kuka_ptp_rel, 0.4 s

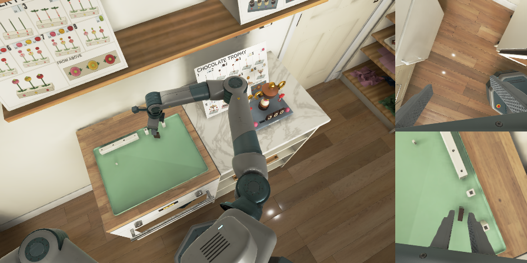R joints 86 59 -89 104 -96 79 -162, 621 -356 965, 15 8 -99, 46 -89 0, 30. L joints 100 -7 90 92 81 91 95, 559 554 1071, 0 0 -100, 0 -100 0, 128. Torso joints 734. Base. Camera 119 8 2063, 25 -38 -89, -85 -52 -2

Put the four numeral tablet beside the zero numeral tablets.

R: PTP_REL {A1 -1.23, A2 -0.15, A3 -0.33, A4 -0.33, A5 -0.93, A6 -1.20, A7 -0.06}
L: PTP_REL {A1 -0.01, A2 -0.01, A3 0.00, A4 -0.04, A5 0.00, A6 0.00, A7 0.05}
